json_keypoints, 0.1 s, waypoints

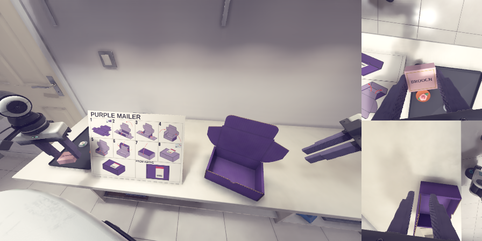R 590 -257 190, 0 44 -90, -100 1 1, 30. L 221 581 134, 8 7 -99, -59 81 1, 54. Base. Head 26 38. Camera 147 37 556, 71 35 -62, 44 -90 0
{"right": {"points": [590.3, -309.7, 298.0, 614.9, -257.3, 189.9, 564.8, -256.7, 190.4]}, "left": {"points": [211.7, 573.4, 253.4, 199.1, 611.0, 134.3, 242.5, 551.4, 133.7]}, "base": [0.0, 0.0, 0.000], "head": [0.454, 0.665]}

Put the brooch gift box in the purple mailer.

{"right": {"points": [589.6, -308.8, 298.1, 614.5, -257.2, 189.8, 564.4, -256.1, 190.4]}, "left": {"points": [247.1, 487.8, 263.3, 236.2, 518.3, 143.6, 268.3, 464.2, 143.4]}, "base": [0.3, 0.0, 0.000], "head": [0.445, 0.664]}
